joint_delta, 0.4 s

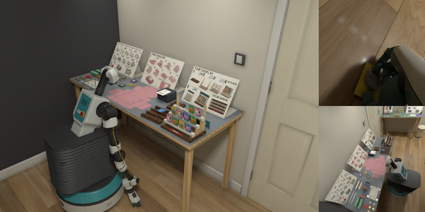R joints 23 14 31 148 26 -63, 210 -345 3, -1 18 -98, 6 -98 -18, 23, tips 17 20 106, 17 73 107, 6 43 74, -10 40 66, -22 39 60. Torso joints 9. Base. Camera -709 -1682 1798, 59 66 -47, 75 -67 0

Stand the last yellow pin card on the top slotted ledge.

R504499491494496505493t500505500i500496501m500500500r500500499l500500500 B500500500
